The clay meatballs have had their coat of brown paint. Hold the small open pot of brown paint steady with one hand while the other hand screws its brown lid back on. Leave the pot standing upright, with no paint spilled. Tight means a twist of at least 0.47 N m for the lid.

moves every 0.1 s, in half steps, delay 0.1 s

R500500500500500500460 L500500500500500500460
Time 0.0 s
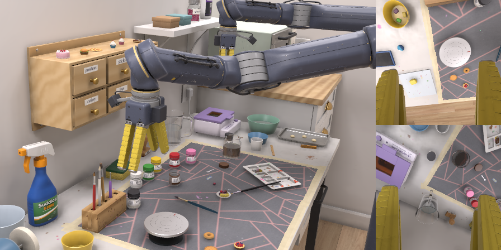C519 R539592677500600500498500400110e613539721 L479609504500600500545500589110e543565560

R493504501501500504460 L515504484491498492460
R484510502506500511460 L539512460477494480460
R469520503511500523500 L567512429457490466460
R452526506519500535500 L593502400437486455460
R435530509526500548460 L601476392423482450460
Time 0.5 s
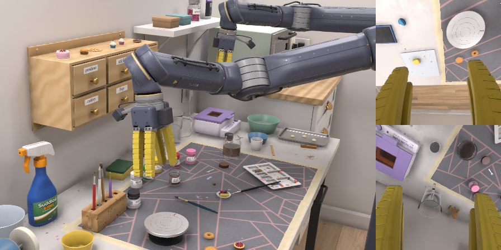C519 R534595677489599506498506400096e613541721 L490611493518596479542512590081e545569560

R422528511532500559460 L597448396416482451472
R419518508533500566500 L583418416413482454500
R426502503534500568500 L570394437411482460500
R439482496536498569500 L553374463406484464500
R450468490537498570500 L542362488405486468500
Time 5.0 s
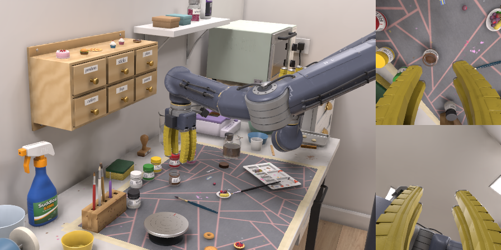C519 R590573620500400500420500440051e621599693 L498642589501600500568499427047e552577523

L490510513e494496514
hold
hold
hold
L500512500500500500489
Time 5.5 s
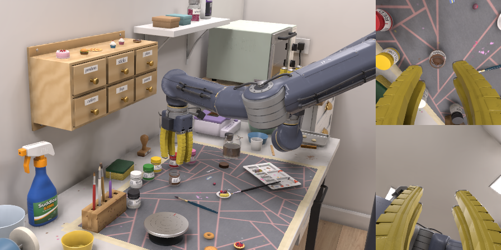C519 R590573620500400500420500440051e621599693 L497643591500600500569500427047e551577524

L500524500
L499540501
L499548501
L499548501
L499538501
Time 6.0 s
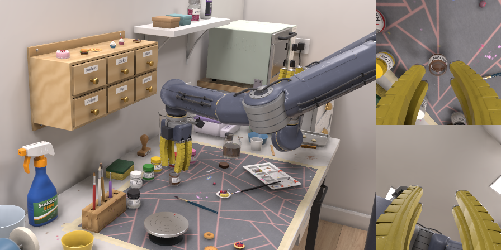C519 R590573620500400500420500440051e621599694 L497652591501600500569500427037e553581526

L499524501
L499512499
hold
L500502500
L500500500500500500472
hold
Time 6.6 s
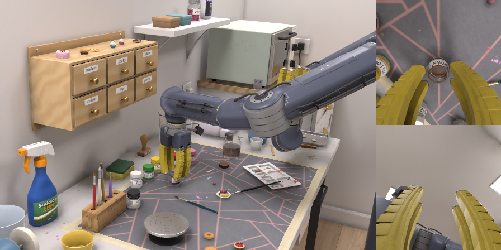C519 R590573620500400500420500440051e621599694 L496657591500600500569500427037e554583528

L500500500
hold
hold
hold
hold
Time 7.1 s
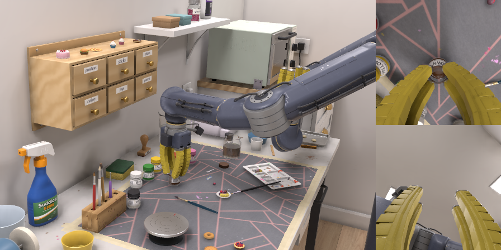C519 R590573620500400500420500440051e621599694 L496657591500600500569500427014e554583528

hold
L500490500500500500495
L500478500
L500456500
L503438500500498500500
L510424504500496500500
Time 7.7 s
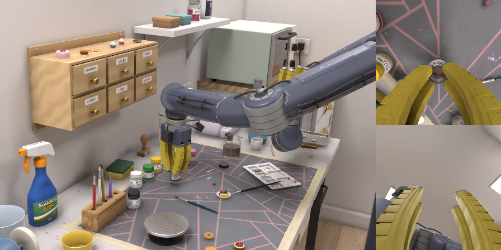C519 R590573620500400500420500440051e621599694 L497652591500600500569500427014e553581527

L521418507500496500500
L541414512499494499500
L560414516499494499500
L572414521500492497500
L578414523500492497500
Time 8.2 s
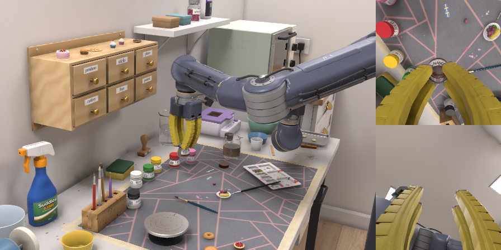C519 R590573620500400500420500440051e621599694 L505630594499600500572501430014e551571520

L579414525500492497500
L579414525500492497500
L579412525500492497500e487456502
L582412525500492497500e485452510
L579412525500492497500
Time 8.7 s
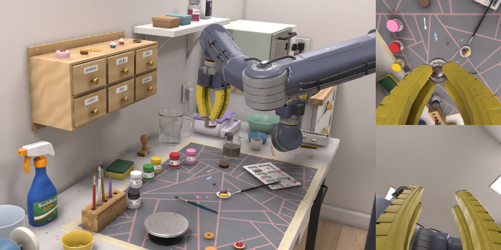C519 R590573620500400500420500440051e621599694 L528605600499600500577501437014e548559518

L579414525500492497500e483452523
L579414525500492497500e482444527
L579416525499494499500e482444533
L579414525500494497500e483438537
L579414525500492497500
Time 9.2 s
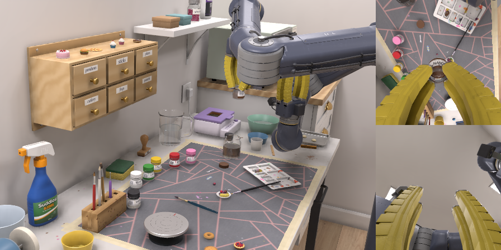C519 R590573620500400500420500440051e621599693 L546585606499600500581501441014e544548523

L581414526500492497500e486442551
L584418526499492499500e488440558
L588426528499492499500e489450568
L592438529500492497500e489464576
L591456530500494497500e494468578
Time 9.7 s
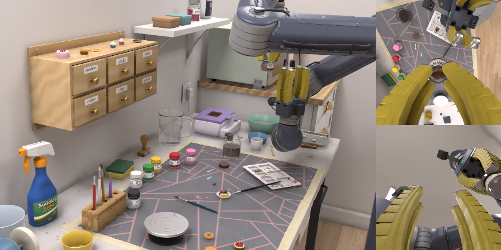C519 R590573620500400500420500440051e621599693 L568563613499600500585501448014e540533537

L586474529500494497500e496478578
L572496523500494497500e498502571
L554516517
L531532511
L517540506
